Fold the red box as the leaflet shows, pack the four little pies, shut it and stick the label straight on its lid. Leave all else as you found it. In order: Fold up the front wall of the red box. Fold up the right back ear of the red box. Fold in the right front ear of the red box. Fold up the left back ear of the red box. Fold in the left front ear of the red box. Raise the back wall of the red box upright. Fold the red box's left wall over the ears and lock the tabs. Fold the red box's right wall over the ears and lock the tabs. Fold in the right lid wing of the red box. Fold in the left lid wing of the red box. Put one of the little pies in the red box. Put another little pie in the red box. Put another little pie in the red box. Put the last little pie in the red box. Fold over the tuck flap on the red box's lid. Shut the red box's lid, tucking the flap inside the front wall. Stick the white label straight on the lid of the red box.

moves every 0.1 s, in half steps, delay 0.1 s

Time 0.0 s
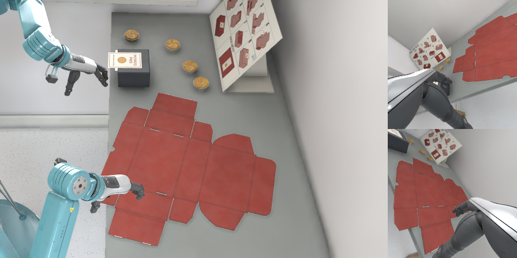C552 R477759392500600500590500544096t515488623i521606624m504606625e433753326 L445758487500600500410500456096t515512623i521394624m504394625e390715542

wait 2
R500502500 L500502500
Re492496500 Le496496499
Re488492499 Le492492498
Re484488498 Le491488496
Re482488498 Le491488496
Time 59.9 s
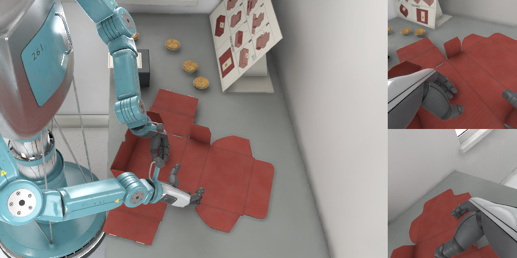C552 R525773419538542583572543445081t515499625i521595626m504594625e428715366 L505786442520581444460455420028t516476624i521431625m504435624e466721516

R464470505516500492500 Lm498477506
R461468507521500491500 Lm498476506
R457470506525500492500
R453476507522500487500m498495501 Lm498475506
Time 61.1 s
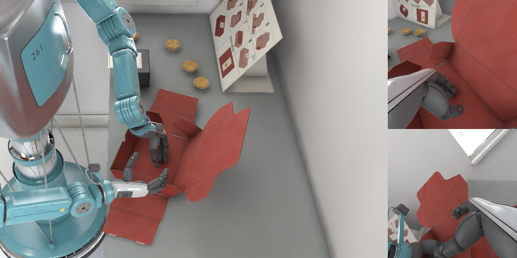C552 R496766425542512590589515457080t515499625i521595626m505592625e396726369 L505785442520581444460455420029t516476624i521431625m504432625e466721516

R478524505498498491500m497500500
Rm497501500 Lm498473504
hold
Rm497502500
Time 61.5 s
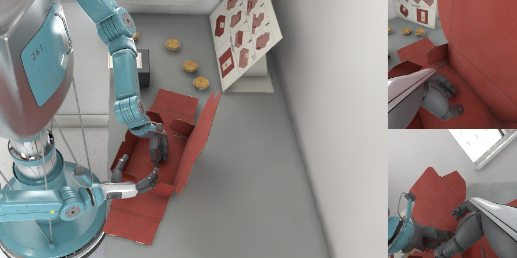C552 R490769426542510590591503458080t515499625i521595626m504592625e392728374 L505785441520580444460455421030t516476624i521431625m504431625e467721516

L502502499500500500500
Rm498503500
hold
Lm499482502
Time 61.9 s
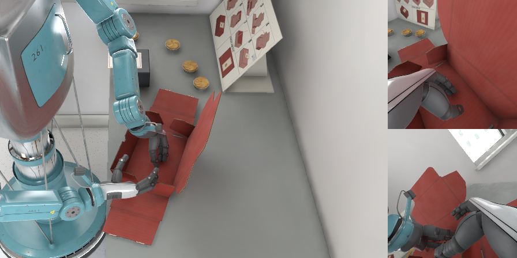C552 R490769426542510590591503458080t515499625i521595626m504593626e392728374 L504784440520581444459455420033t516476624i521431625m503424627e467721515

Rm497503500 Lm499484502
L502502500m499485502
Rm497502499 Lm499486502
Lm500489501
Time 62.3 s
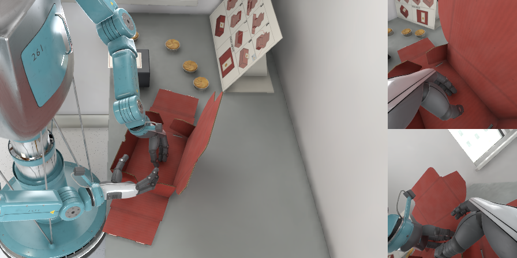C552 R490769426542510590591503458081t515499625i521595626m504595626e392728374 L504783440520580444459455421034t515476624i521431625m503423628e467721515

Lm500493501
Lm501495500
L502500500m501497500
Lm501499500
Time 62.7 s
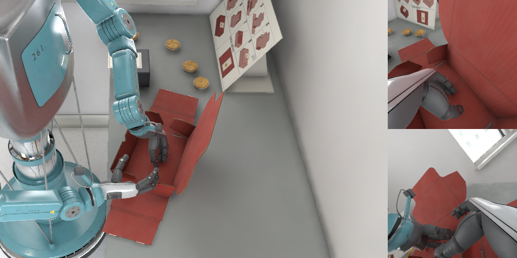C552 R490769426542510590591503458081t515499625i521595626m504595625e391728374 L504783440520580444459455421035t515476624i521431625m504421628e467721515

Lm500502500
Rm497502500 Lm500508498
Rt500499500i500501500m498501501 Lt500502500i500497500
R500510500t500505500i500496500m499494501 Lt500508500i500492500m500499498
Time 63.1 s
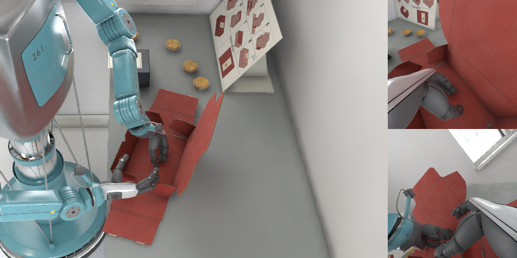C552 R491769426542510590591503458081t515499625i521595626m504595625e391728374 L504783440520580444460455421033t515476624i521431625m504425627e467721515

R500514498500500500500t500511500i500490500m500488500 Lt500513500i500487500m500491499
R500516498i500490500m499489500 Lt500512500i500488500m500490499
R500514498500500500500t500510500i500490500m499488500
R500512498500498500500t500510500i500490500m498488500 L497486505500500502500
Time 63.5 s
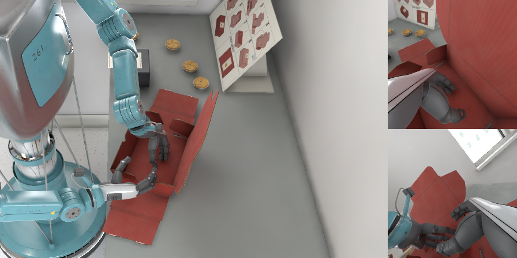C552 R491771426542510590591501458061t515508625i521585626m506583626e392729375 L504783440520580444460455421056t515489624i521417625m504417625e467721515

R503510497498498500500t500509500i500489500m498488500 L490464516497500503500m500499500
R503508497498500500500t500509500i500488500m499487500 L486436521501500504500
R502508499500500500500t500509500i500487500m499487500 L485412521505500503500e521486522
R502510499500500498500t500510500i500486500m499494500 L487402526507498504500e528480519
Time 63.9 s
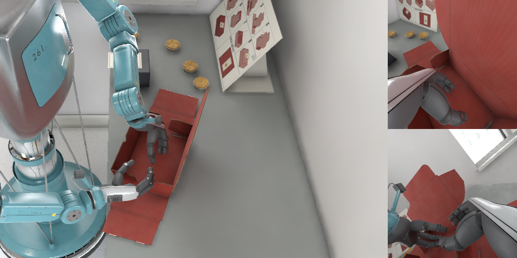C552 R491772425542511590591499458035t515519625i521571626m505568626e393729375 L502773443518581444461454421060t515491624i521416625m504416625e469720520

Rt499512499i500493499m499494499 L492406541507498506500e526480527
R502508499498500500500t499504499i500497499m500498499 L498426565509498506500e520482546
R505508497t500510497i500491497m500494498 L505452588509498506500e513486565
R505510497498498500500t501518494i500485495m500492497 L510478599509498506500e505488581
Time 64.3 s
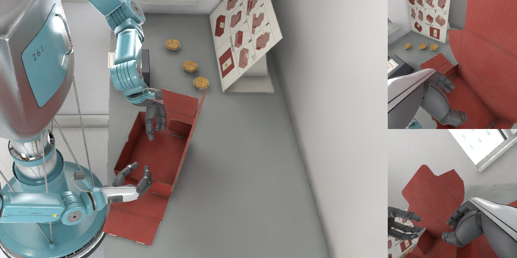C552 R491772425542510590591497458016t516529624i521561625m504560625e394729375 L501757452516584448463456418060t515491624i521416625m504416625e473717526

Rt502523492i499483494m500491497 L513496604509500506500e497488588
R504508499500500498500m500495498 L517508605509500506500e493484589
R504506499500500498500i499492497 L520516604507498506500e489482588
R505506497t501508497i500494498m500501501 L522522602507498506500e484478583
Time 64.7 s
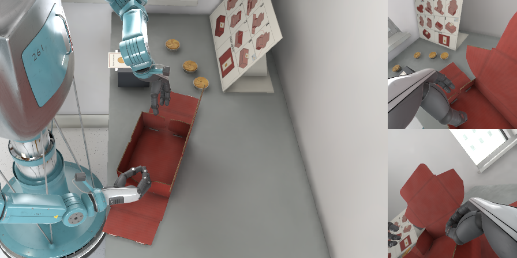C552 R492773425542510590591495459000t516542620i520552623m505550621e395730376 L504756476513588454465460415060t515491624i521416625m504416625e472713548

R505506497498500500500t500505499i500496499m499503502 L525526601509498506500e481476578
R505508497t500501500i501499499m499505502 L526532597509498506500e479476569
R505508497500500498500t500498501i500501500m499506502 L528540595507498506500e478476563
R505510495t500497501i500502500 L526552587507498506500
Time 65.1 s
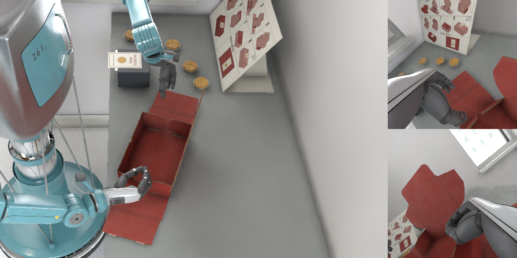C552 R492773424542510590591493459000t516542621i521553623m505550622e396730376 L508762497510590458468463413060t515491624i521416625m504416625e468708563

R507510496500500500500t499495502i500503501m500507503 L524566578507498506500
R508512494t499495502 L516582551507500504500
R508512494500500502500t499495501i500503501m499508503 L509596523504500501500
R508512494500500500500 L503578503
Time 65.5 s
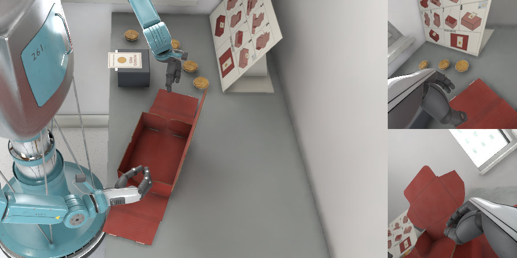C552 R493773424542510590591492459001t516537623i521556624m505551622e397730377 L512776511507592462470466411060t515491624i521416625m504416625e464710566

R510512494t499497501 L500540498
R510514494500498502500i500501501
R507514496t499500500
hold
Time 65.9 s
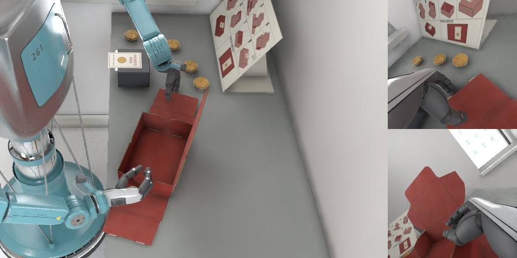C552 R493773424542510590591490459006t516533624i521558625m505550622e397730377 L512784511507592463470466411060t515491624i521416625m504416625e463711565

Rt499500500
Rt499499500
hold
Rt499499500
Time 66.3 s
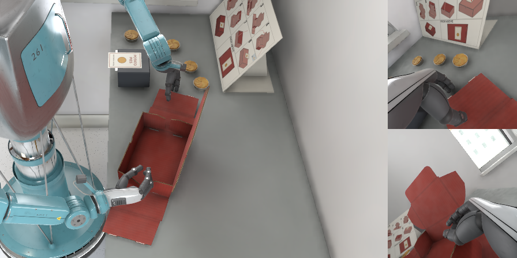C552 R493773424542510590591490459005t516534624i521558625m505550622e397730377 L512784511507592463470466411060t515491624i521416625m504416625e463711565

L504500499
Ri500501500
hold
hold
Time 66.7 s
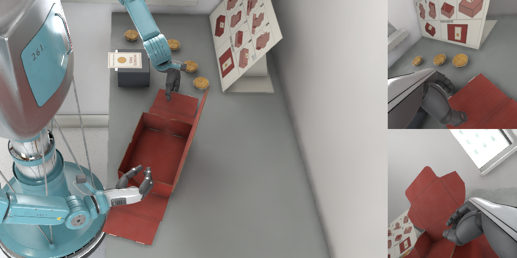C552 R493773424542510590591490459006t516533624i521558625m505550622e397730377 L512784511507592463470466411060t515491624i521416625m504416625e463711564

Rt499498501 L501500488491502502500
Rt499499500 L498496477482502506500e500492510
L495496472478504507500
L495492472478504505500
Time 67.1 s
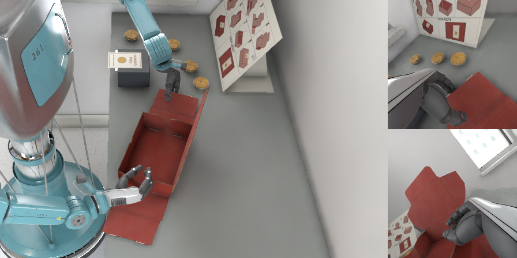C552 R493773424542510590591490459007t516533624i521559625m505550622e397730377 L512783508505589455470458414060t515491624i521416625m504416625e463710566

Rt499499500 L494472476485508501500
Rt499500500i500499500 L491448479495514495500
Rt499501500 L489438477501522488500
L487444476502528484500i500501500
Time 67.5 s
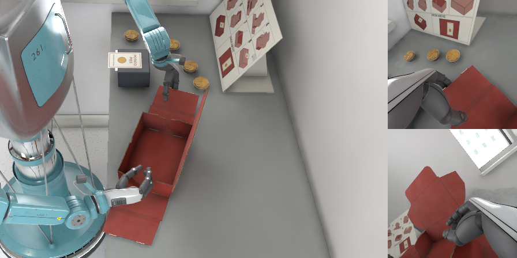C552 R493773424542510590591490459006t516533624i521558625m505550622e397730377 L509775503502585448463452421060t515491624i521415625m504416625e462708569

L484460480502532482500
Rt499500500 L485472484503534480500
Rt499499500 L487480485503534480500e495486519
L487484485503534480500e496486517
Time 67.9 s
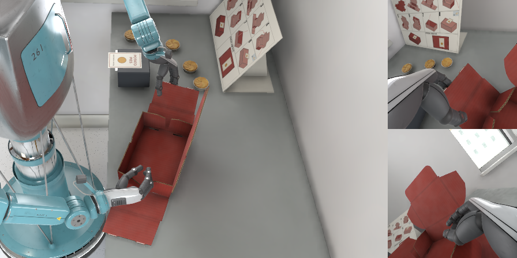C552 R493773424542510590591490459005t516534624i521558625m505550622e397730377 L506767499502586449439461431060t515491624i521415625m504416625e461705573

L487486485503534480500i500502500e494488517
Rt499499500i500501500 L489488487503534480500
L489490487503532480500
L489490485505532481500
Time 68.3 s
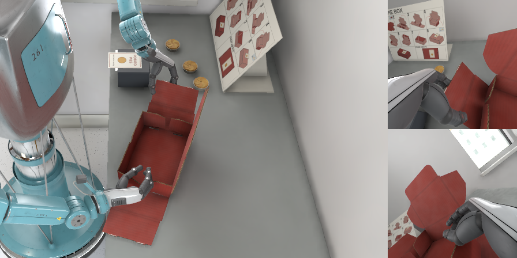C552 R493773424542510590591490459006t516533624i521558625m505550622e397730377 L503764496503587450419473448060t515491624i521415625m504416625e460703576

L490490483505534481500
Ri500499500 L490490483505534481500
Rt499500500 L491492485505534481500i500502500
L492492484505534481500
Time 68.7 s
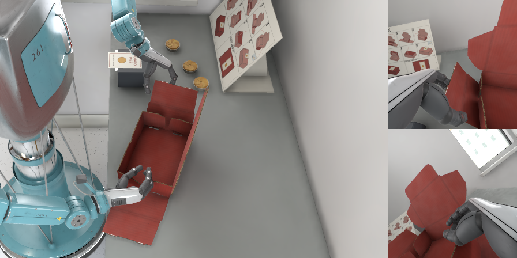C552 R493773424542510590591490459006t516533624i521558625m505550622e397730377 L500762493504588453406487468060t515491624i521415625m504416625e458702578

L494494484504534483500
L492496484504534483500i500502500
Rt499499500 L494496484505534481500e502488507
L494498484507534481500
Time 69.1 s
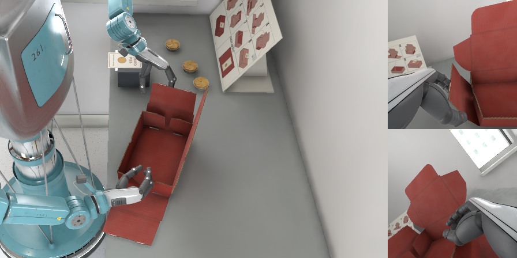C552 R493773424542510590591490459006t516533624i521558625m505550622e397730377 L498760490505589455400501492060t515491624i521416625m504416625e458700580

L498498485506534483500
L498500483506534483500
L498500483508534483500
L498500483508534483500
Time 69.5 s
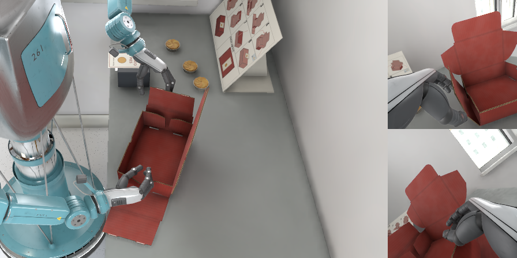C552 R493773424542510590591490459006t516533624i521558625m505550622e397730377 L497760488506590457402513514060t515491624i521416625m504416625e458699581

L498500485508534483500i501501501
Rt499500500 L499502485508536483500
L501502486508536485500
L503504486510534486500
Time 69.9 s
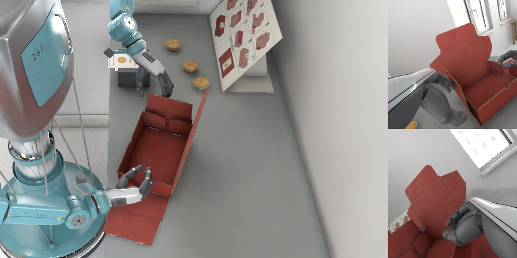C552 R493773424542510590591490459006t516533624i521558625m505551622e397730377 L496760485507592461411523539060t515491624i521417626m504416625e459697581

L505504489510534484500
L505504489510534484500
L505502489512534486500i500499499e527478492
L505502489512534486500e531474489
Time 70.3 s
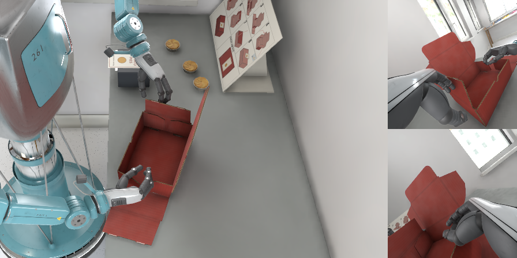C552 R493773424542510590591490459006t516533624i521558625m505551622e397730377 L497760483509594466426529561059t515491624i521417626m504416625e462695581

L507502489512536486500e532474487
L507502487511536488500i501498500
L507502487511536490500
L508502485511536490500
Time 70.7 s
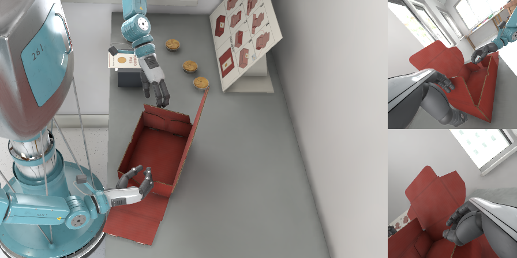C552 R493773424542510590591490459006t516533624i521558625m505551622e397730377 L498761481511595472450529581059t515491624i521417625m504416625e470688577

L508504485511536490500
L509506482509538490500i501498500
L511510482509538490500i501497500
L513512482509538490500
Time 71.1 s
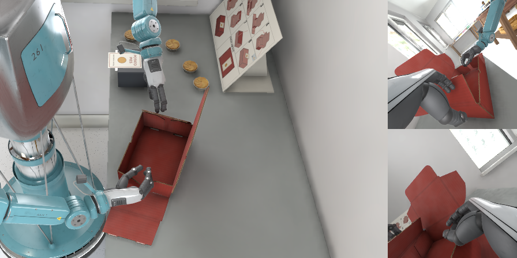C552 R493773424542510590591490459006t516533624i521558625m505551622e397730377 L499761479511596475472527592059t515491624i521417625m504416625e477683573

L515514481511536490500i501496500
L517518480508536492500
L516524477507536489500i501496500
L515532479505536487500i500496500
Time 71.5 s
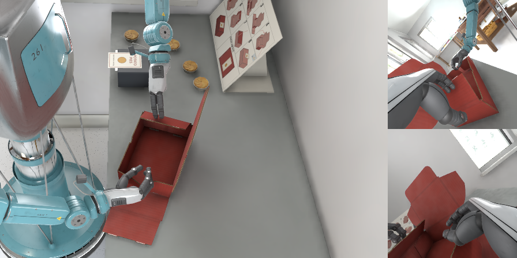C552 R493773424542510590591490459006t516533624i521558625m505551622e397730377 L502764475513597478503522598060t515491624i522416625m504416625e488675560

L514540479505532481500
L514548479506524475500
L511546482510512469500
L510538486511502466500
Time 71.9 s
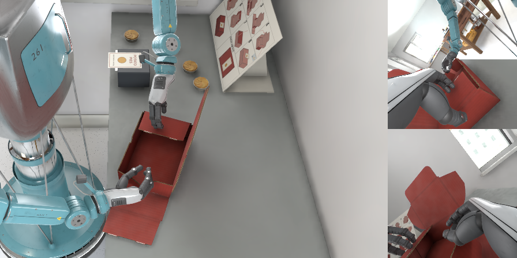C552 R493773424542510590591490459006t516533624i521558625m505551622e397730377 L504772471523595478527516595061t515491624i522413625m504416625e490680552

L508538492511496464500i500501500
L507544496507494463500
L506552499501494461500i499503501
L505556503499496463500i499503501
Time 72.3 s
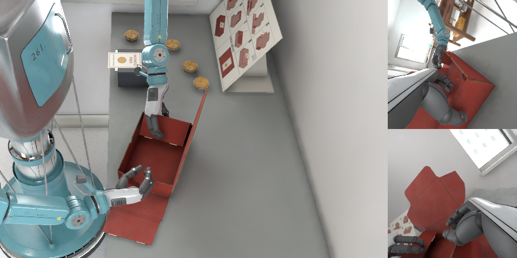C552 R493773424542510590591490459006t516533624i521558625m505551622e397730377 L506780469547587484527503596062t515491624i522413625m504416625e484693554

L503538505500496475500i500504501e460558511
Rt499499500i500501500 L503516503i500504500
Lt500496500i500499500m500501500
Lt501492500i500502500m500503500
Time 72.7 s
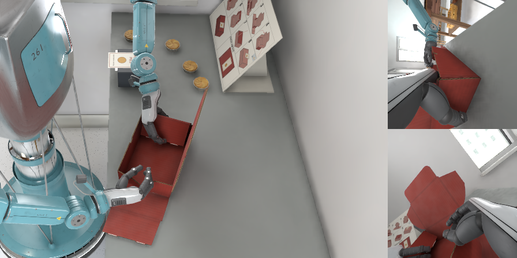C552 R493773424542510590591490459006t516533624i521558625m505551622e397730377 L507785470559579484525500597061t515491624i521414626m504415625e480700555

Rt499500500i500499500 Lt501490500i500503500m500504500
Rt499501500 L502504499i500506500m500504500
Ri500498499 L504504501t501495500i499506500m500505500
Ri500499499 L506502501t500496500i499507500
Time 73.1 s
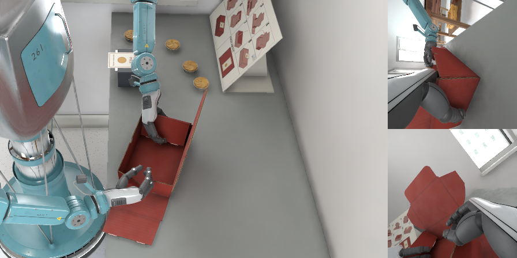C552 R493773424542510590591490459006t516534624i521558625m505551622e397730377 L507785470559579484526500597051t515483624i522415626m504417625e479700556

L505502503t500492499i499511499m500508499
Rt499499500i500501500 L507500506t500491499i499512499m500508499
L507500506t501490498i499513498m500509498
Rt499500500 L507500504t501489498i500512498m500506500
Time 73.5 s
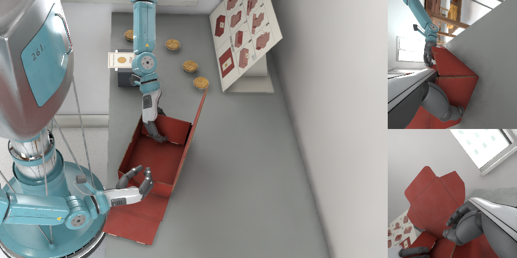C552 R493773424542510590591490459005t516534624i521557624m505551622e397730377 L508785471559579484526500597040t516478624i521421626m504424624e479700556

Rt499501500 L507500504t500488498i500510499m500505500
Ri500499500m499507503 L505498503t500487497i500509499m500505500
L505498503t500486496i500509498m500505499
L505498503t500486496i500509498m500505499
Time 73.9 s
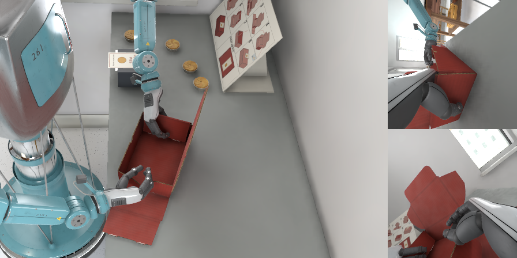C552 R493773424542510590591490459005t517534624i521557625m505551622e397730377 L509785473560579485525500597022t516469623i521432624m504432624e479699558

L506498501t500487496i500508498m500505499
Rt499499500i500501500m499508503 L506498501500502500500t500488497i500508499m500505500
L506500501t500487496i500507498m500504499
Rt499498500 Lt500487496i499507498m500504499
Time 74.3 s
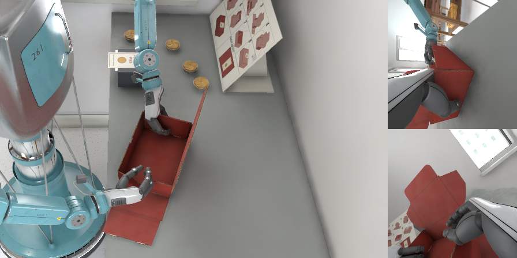C552 R493773424542510590591490459005t516534624i521557625m505551622e397730377 L509785474560579484525500597008t516462621i521439623m504438623e479699559

L503500497t500486495i499508497m500505499
Rt499499500 L503500497t500486495
Rt499500500 Lt501484494i500509497m501506499
Rt499502500i500499500m499507503 Lt501483494i500510497
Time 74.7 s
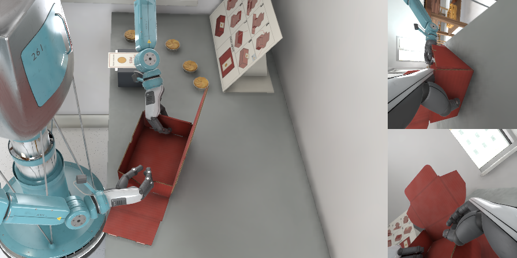C552 R493773424542510590591490459006t516534624i521558625m505551622e397730377 L509785474560579484525500597004t516460621i520441623m504440623e479699559

Lm501507498
Lt500482493i500511496m500508497
Rt499499500
Ri500501501 Lt500481492i499511496
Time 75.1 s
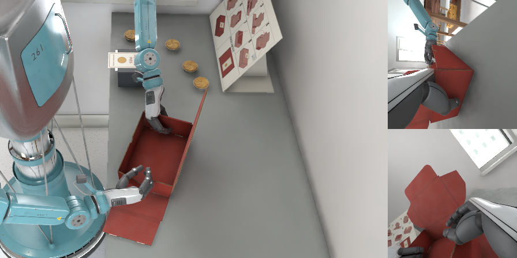C552 R493773424542510590591490459004t517535624i521557625m505551622e397730377 L510785474560579484526500597004t516460622i521441623m504441624e479699559

Rt499498500m499507503 Lm500508496
hold
Rt499498500m499508503
hold
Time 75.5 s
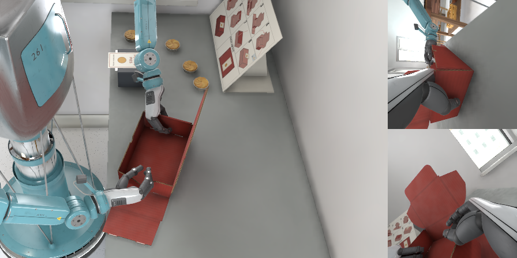C552 R493773424542510590591490459006t516534624i521558626m505551623e397730377 L510785474560579484526500597004t516460622i520441624m504441624e479699559

Ri500501500 Lt500483493i500510496
L503506497498500500500t500486495i500508498m501508497
L503514497499500498500t499488496i500507498m501507497
L503518497499500496500t499488496i500506498
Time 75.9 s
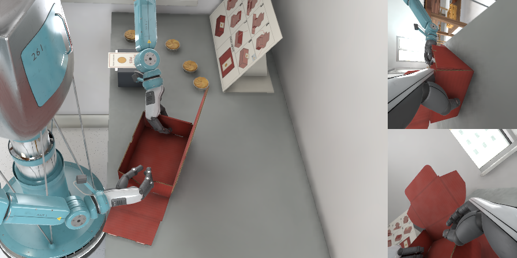C552 R494773424542510590591490459007t517533624i521559626m505551623e398730377 L510785474560578484526500597004t516461623i521442624m504441624e477701559

L503518497499500496500t499489496i500504498m500506497
L502524499499500496500i500503499m500505498
L502526500499500496500i500502500
L502526500t503487495i500503499m500501500
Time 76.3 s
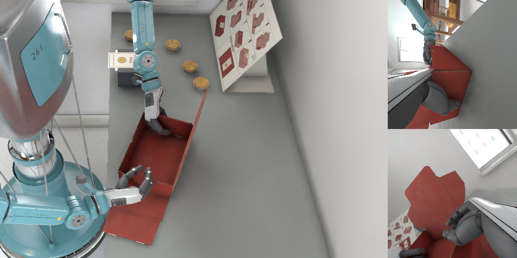C552 R493773424542510590591490459007t517533624i521559626m505552623e398730377 L510787474562576483525501597005t514463623i521443623m504443623e475703559

Ri500499499
Rm499507502
Rt498500500 Lt503488496
Rt499502500i500499500m499506502 L502522500
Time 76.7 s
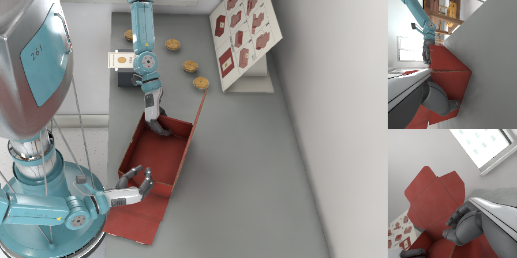C552 R493773424542510590591490459006t517533624i521558625m505551622e398730377 L510787474562577484525500597005t513463623i521443623m504442623e476703558

R504502499500500500500i500498500
hold
Rt499501499
hold
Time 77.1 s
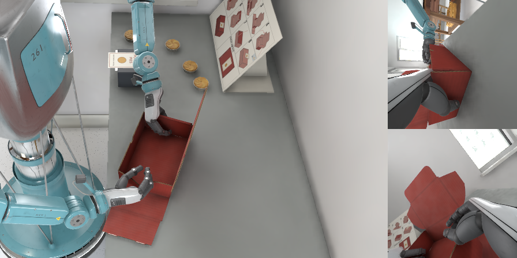C552 R493772424542510590591489459004t516535624i521556625m504554623e397730377 L510787474561578484524500597005t513463623i521443623m504442623e476702558

R504502501500500500500
Rt499500500
R504502499
hold
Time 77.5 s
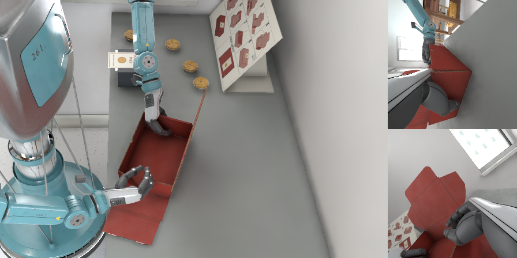C552 R493772424542510590590489459004t516536623i521556625m504555624e397730377 L510787474561578484524500597005t513463623i521443623m504442624e476702558

hold
R502502500
hold
hold
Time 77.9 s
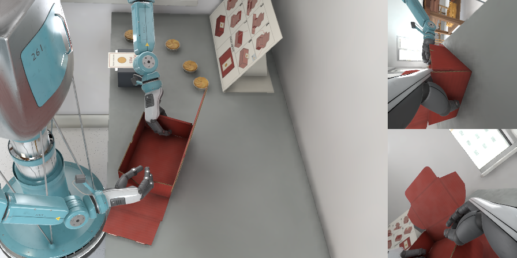C552 R493772424542510590590489459005t516536623i521556625m504556624e397730377 L510787474561578484524500597005t513463623i521443623m504442624e476702558

hold
L502518500t503489497
Rt500496501i500504501m500505501 L502514500t502495499i500501500m500501500
Rt500485502i501516502m500516502 L502512500t500501500i500499500m500499500
